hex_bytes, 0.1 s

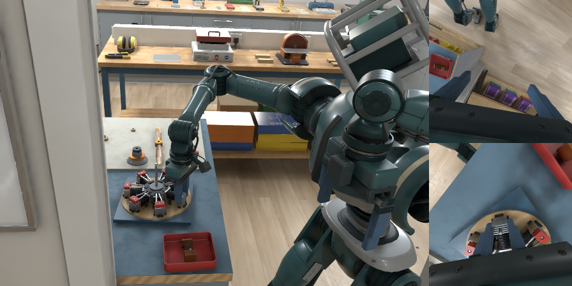R -57 688 947, 1 100 0, -42 0 -91, 27. L 234 392 501, 0 100 0, 34 0 -94, 110. Base. Camera 743, 3 47 88, 100 -6 0

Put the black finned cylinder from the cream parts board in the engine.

8007FF825800800800FFF800800800800800800000800800800
